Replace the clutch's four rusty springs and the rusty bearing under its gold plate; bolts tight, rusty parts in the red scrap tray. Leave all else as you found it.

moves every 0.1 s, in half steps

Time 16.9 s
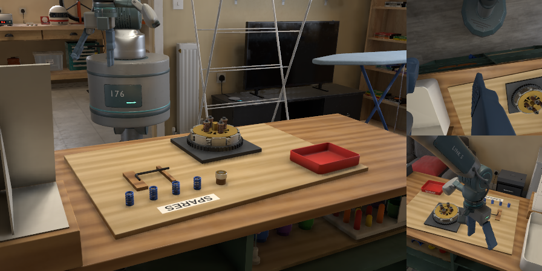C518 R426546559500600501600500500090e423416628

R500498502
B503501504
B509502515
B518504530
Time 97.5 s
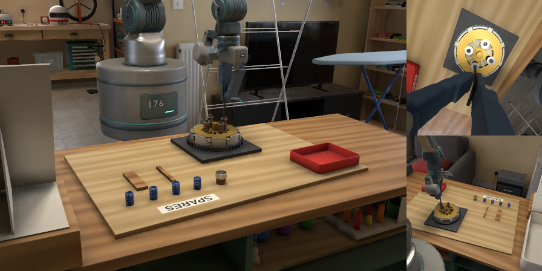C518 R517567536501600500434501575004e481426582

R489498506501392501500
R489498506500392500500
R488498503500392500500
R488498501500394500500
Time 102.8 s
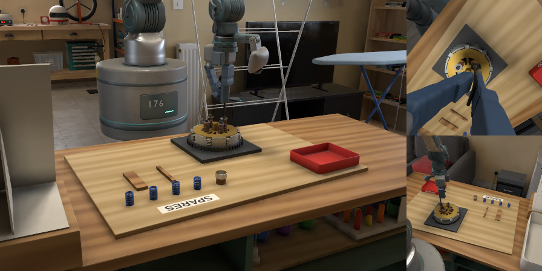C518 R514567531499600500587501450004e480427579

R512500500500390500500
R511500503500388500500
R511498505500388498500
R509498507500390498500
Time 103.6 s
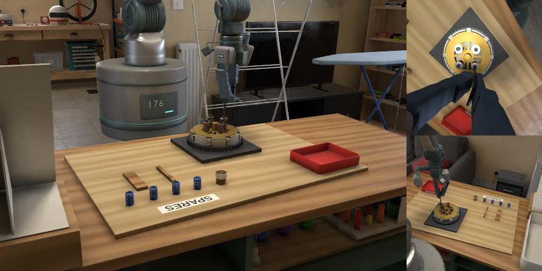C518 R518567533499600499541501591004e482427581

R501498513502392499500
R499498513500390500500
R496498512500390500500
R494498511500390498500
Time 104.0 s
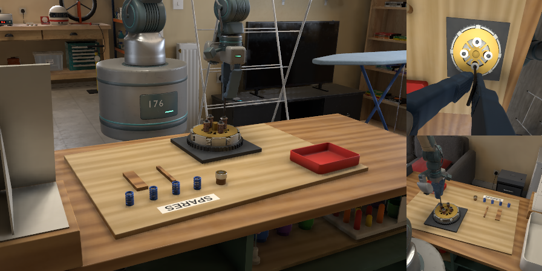C518 R517567535499600499461500592004e481426582

R492498509501390498500
R491498509500390500500
R490498507499392501500
R489498504500396500500
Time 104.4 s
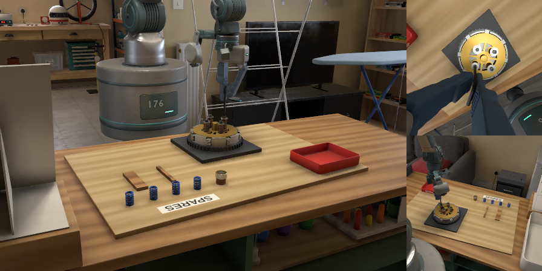C518 R515567537500600500406500534004e480426583

R490498501500414500500
R492496501500436500500
R496486500
R500478500500504500500
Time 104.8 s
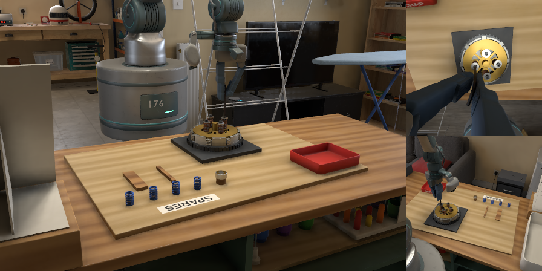C518 R514566537500600500401500486004e479425583

R502482498500548500500
R505490494500584500500
R508496492500604500500
R508498488500610500500
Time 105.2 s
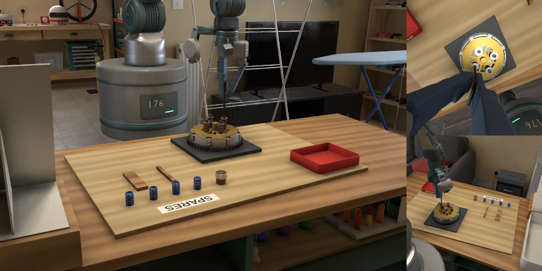C518 R515563535500600500408500540004e479425584

R505498487499612498500
R503498483500612497500
R502498483501610499500
R499498481500610500500
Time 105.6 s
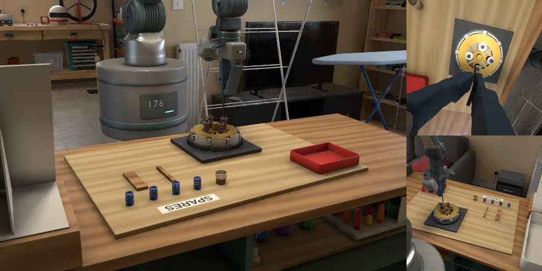C518 R517563532500600500469500595004e480426581

R498498480498610499500
R496498481498610498500
R492496481500610498500
R490496480500612500500
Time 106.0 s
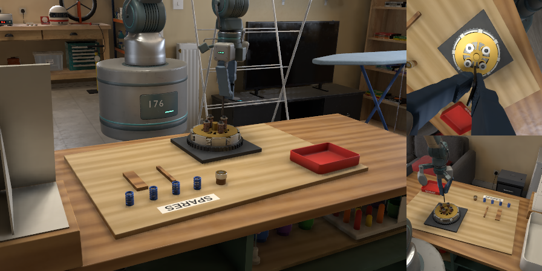C518 R516563527500600500550500587004e479427579

R487498482500612500500
R488498484499610499500
R485498487498610499500
R484498491500610500500
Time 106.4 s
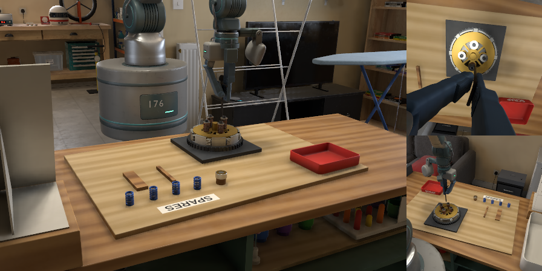C518 R513564523500600500598500521004e478428577

R483498492500610498500
R484498492500612498500
R485498497500612500500
R487500501500612500500
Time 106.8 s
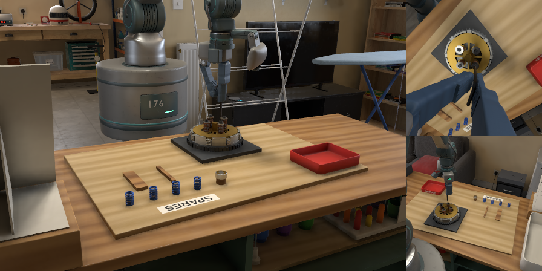C518 R510564521500600501580500441004e477428576

R489504505498612501500
R489506509500606500500
R494506510498588499500
R497504508498564499500
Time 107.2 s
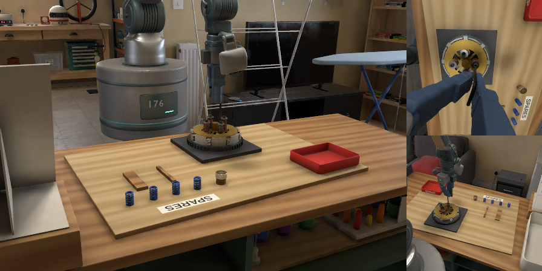C518 R508565523500600500516500401004e476428576

R499500506500534500500
R498498502500512500500
hold
hold
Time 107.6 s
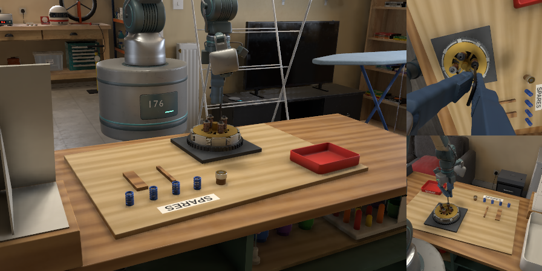C518 R508566523500600500500500400004e477428576

R500500502
R502504502
R502508502
R500508502
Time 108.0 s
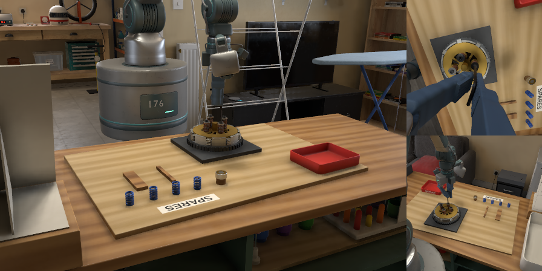C518 R509567523500600500501500400004e477429575

R498504502
hold
hold
R500500500500484500500
R500500498500468500500
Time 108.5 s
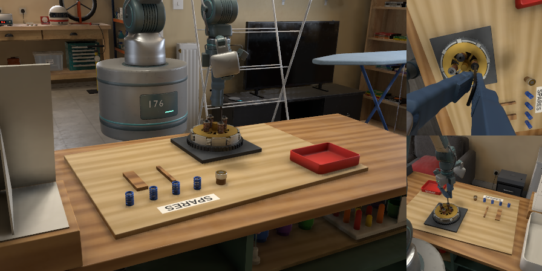C518 R509568523500600500505500400004e477429575

R500500496500460500500
R501500496500456500500
R500498498500454500500
R501498498500454500500
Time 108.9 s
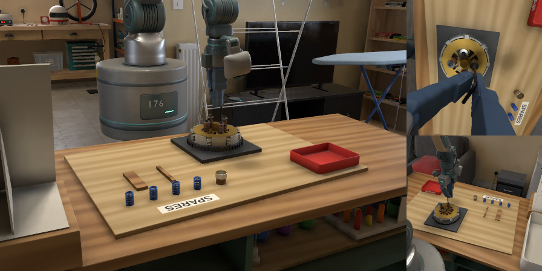C518 R509568522500600500536500407004e478429574

R503498499500454500500
R503498499500456500500
R503498499500454500500
R502498501502458501500
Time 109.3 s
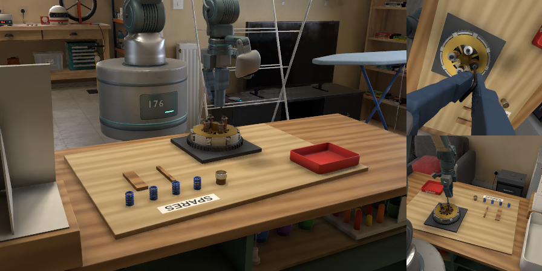C518 R510567521500600500562500421004e478430574

R502498501502472501500
hold
hold
R501498501500466500500
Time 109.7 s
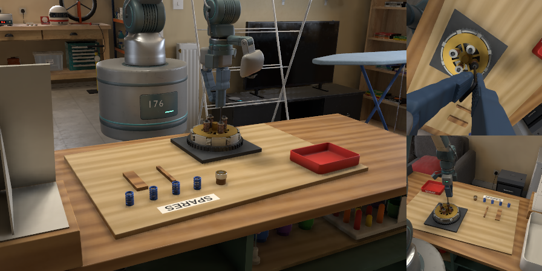C518 R510567521500600500570500428004e478430574

R504498501501434501500
R507498499501408502500
R508498502501392502500
R510498503501386502500
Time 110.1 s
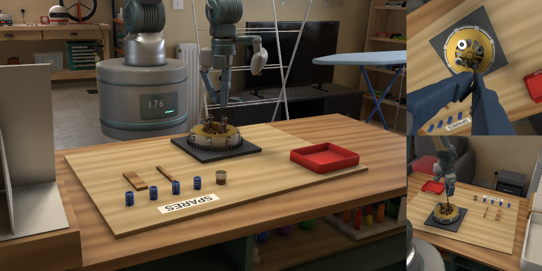C518 R512567520500600499598500482004e479430574

R509498504500384502500
R508498508500384502500
R508498510500384502500
R505498512501384503500
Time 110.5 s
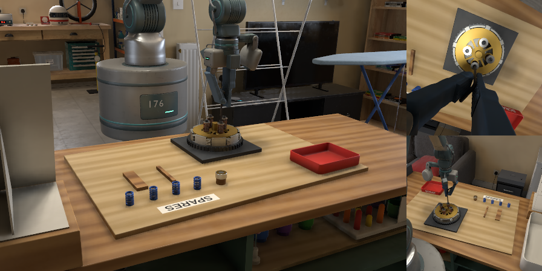C518 R514567522500600499579500562004e480430575

R504498511502384501500
R500498513501384502500
R497498513498384501500
R497498513498386500500
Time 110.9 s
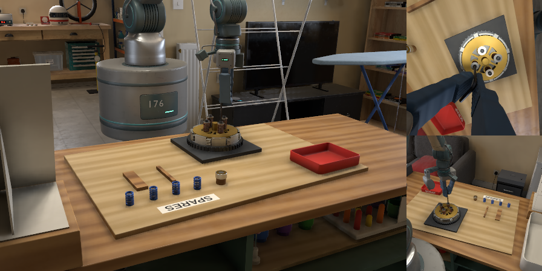C518 R515567524501600500504500600004e480430576

R494498512498386502500
R492498509500386502500
R490498509499386502500
R488498506499386502500
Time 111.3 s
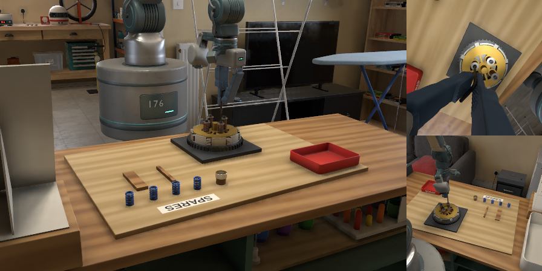C518 R513567526501600500427500569004e479429576

R489498505499386501500
R488498503498386501500
R487498500500390500500
R490498499500410500500
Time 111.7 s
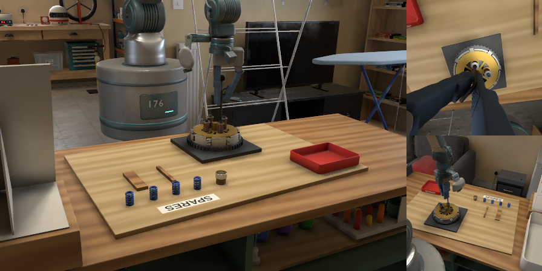C518 R511567527500600501400500491004e478428577

R494498499498440500500
R500498502498494500500
R505498504500544500500
R507498504500564500500
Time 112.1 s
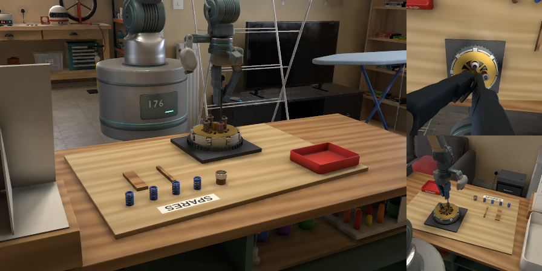C518 R511567527500600500402500482004e478428577

R506496503500560498500
R504490502500544498500
R502484502500534500500
R504484502500554500500
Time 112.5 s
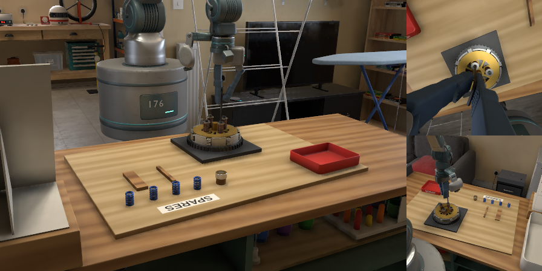C518 R512566527500600500402500518004e478428578

R508492501500584498500
R510500497499600498500
R508500494500606500500
R506498492502608499500
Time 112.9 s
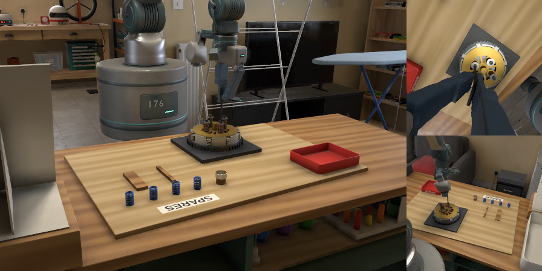C518 R514566526500600500437500578004e479428577

R505496494501608498500
R502496492500608500500
R501498490498608499500
R499498490498610498500
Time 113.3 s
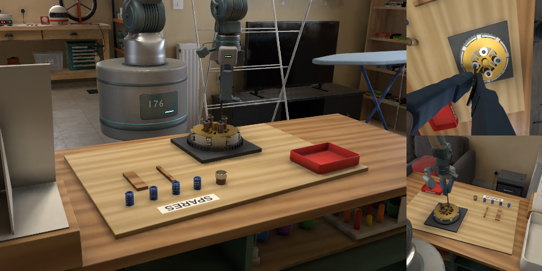C518 R515565524500600500514500599004e480429576

R497498490500610498500
R493498492500608500500
R490498492500608500500
R489498494499610499500
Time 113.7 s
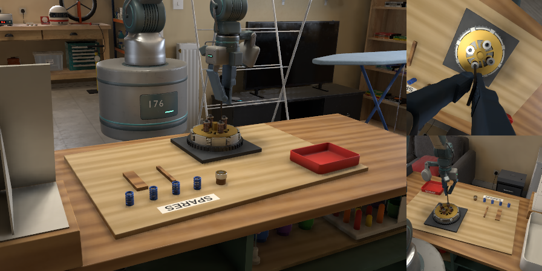C518 R514566521499600500582501557004e479430575

R488498496499610497500
R488496497501610498500
R488496500500608500500
R488498504500608500500
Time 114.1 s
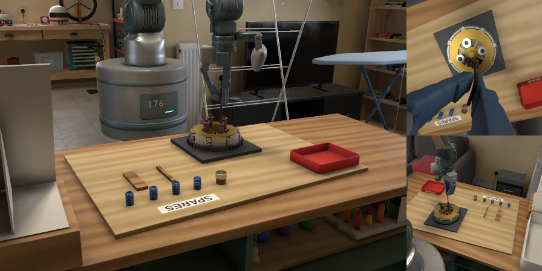C518 R511565520500600500597500477004e478429575

R489498507498608500500
R488498508500608500500
R490498510500610500500
R491498510500610500500
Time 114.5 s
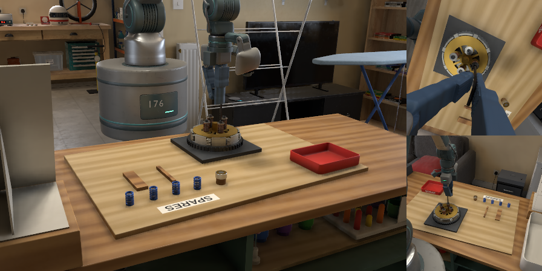C518 R509566522500600501549501413004e477429575

R496496511498608499500
R498496512498608499500
R498498514500604500500
R499498512500586500500
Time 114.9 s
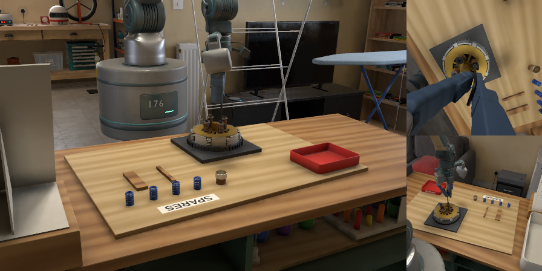C518 R509566524500600500471500404004e477428577

R500498508500564500500
R500498504500534500500
R499498503
R499498503500502500500
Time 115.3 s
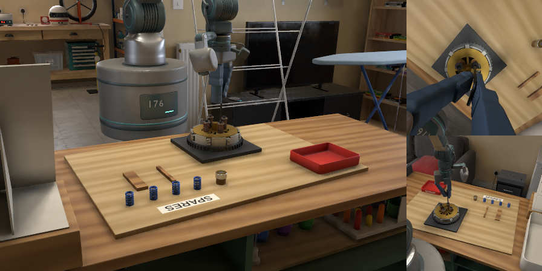C518 R509566525500600500444500417004e477427577

hold
R498496501
hold
R500500500
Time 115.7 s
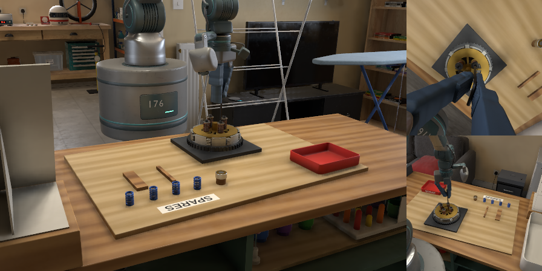C518 R509565525500600500444500417004e477427577

R501504502
R499508503
R499508503
R498504501
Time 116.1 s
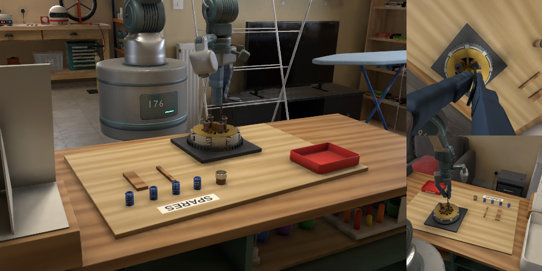C518 R509567525500600500444500417004e478428576

hold
hold
R497500499500474500500
R498500497500444500500
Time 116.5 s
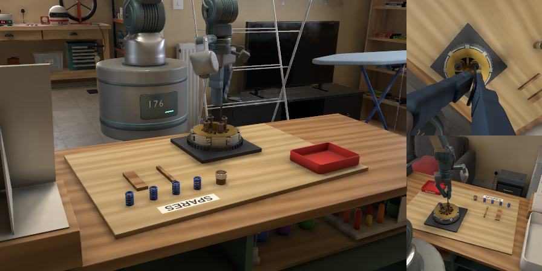C518 R509567525500600500450500413004e477428576

R499500494500420500500
R499500492500402500500
R502500491500392500500
R504498492500390500500
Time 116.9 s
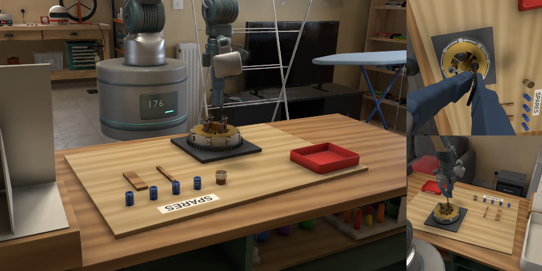C518 R509567523500600501517501401004e478429575

R505498493500392500500
R507498494500394500500
R508498496500394500500
R508498497500392500500
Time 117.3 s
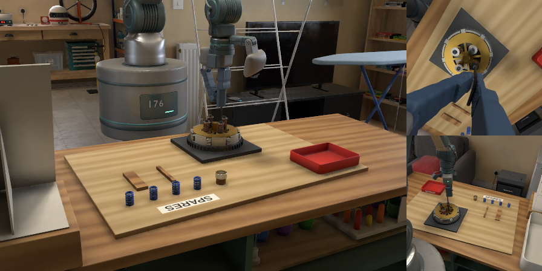C518 R511567521499600500583501445004e479430574

R510498501500394500500
R510498503500394500500
R511498504500394500500
R510498506502394500500
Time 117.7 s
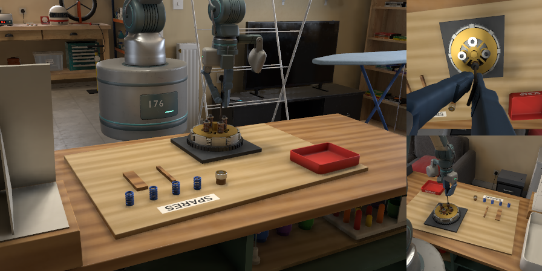C518 R513567521499600499598501522004e480430574

R508498508502394498500
R507498510501394498500
R505498511500392500500
R504498513500392500500
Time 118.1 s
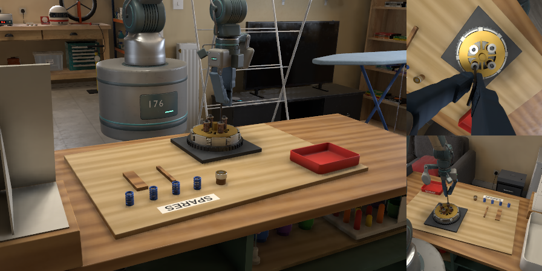C518 R515567523500600499551501586004e480430575

R501498513500394500500
R500498513500394500500
R498498512500394502500
R495498512502394500500
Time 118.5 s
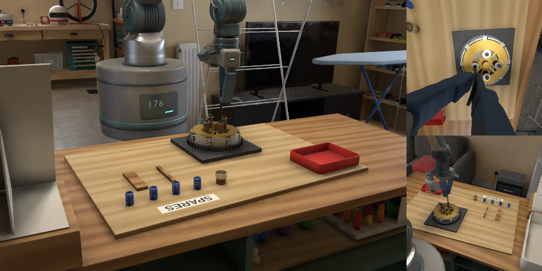C518 R515567525500600499474501597004e480429576

R493498511502394501500
R491498509500394500500
R489498507500392500500
R490498506500392500500
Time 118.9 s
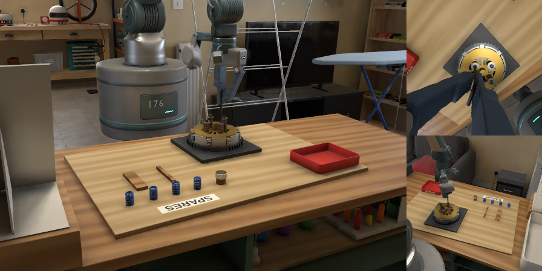C518 R513567526501600500412501548004e479428577

R488498504498394501500
R488498502498398501500
R490498499500416500500
R494496499500440500500
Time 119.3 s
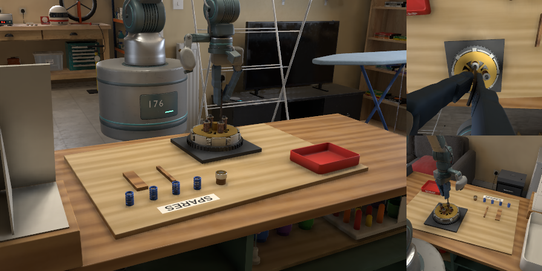C518 R511567526501600500403501477004e478428577

R498490501500476502500
R501484503500510500500
R505486504500554500500
R507494504500588500500
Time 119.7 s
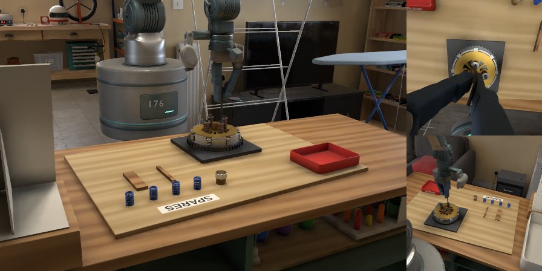C518 R511565527500600500401500483004e478427578

R510498502500604500500
R510498500500608498500
R510498498500610498500
R509498496500612500500
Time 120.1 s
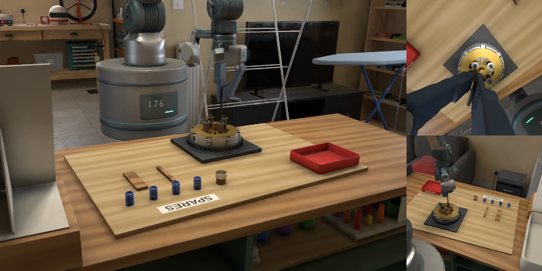C518 R513565526501600500420501559004e479428578

R508498494500612500500
R507498493500612500500
R503498490501612498500
R501498490499610497500
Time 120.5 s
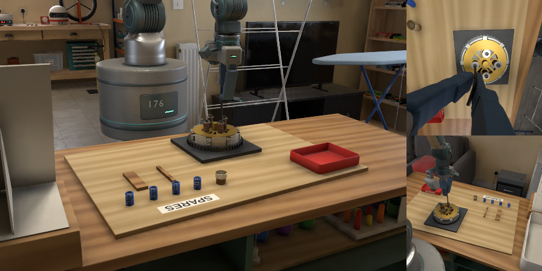C518 R515565524500600500492500600004e480429577

R497498490498610498500
R495496491500610500500
R493496492500610500500
R493498492500610500500
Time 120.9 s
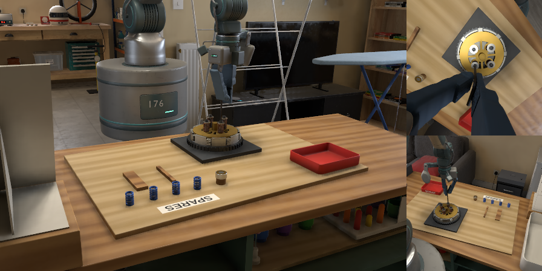C518 R514565522499600500568501573004e480429576

R490498495499612499500
R488498496498614499500
R486498498501612498500
R486498499500610498500
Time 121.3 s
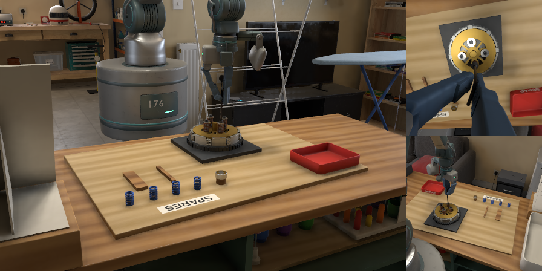C518 R512565521500600500600500497004e479429575

R488498502500610500500
R489496507500610500500
R489496510500612500500
R490498510500612500500
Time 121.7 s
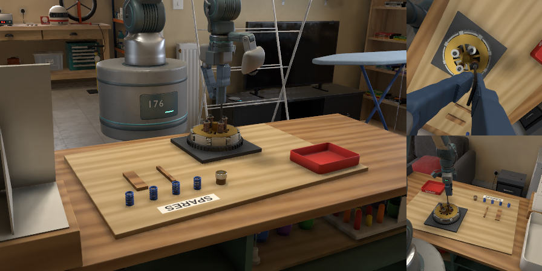C518 R510565522500600501565501424004e477429575

R492498509500612500500
R494498511498608499500
R497496512498588499500
R499496510500564500500
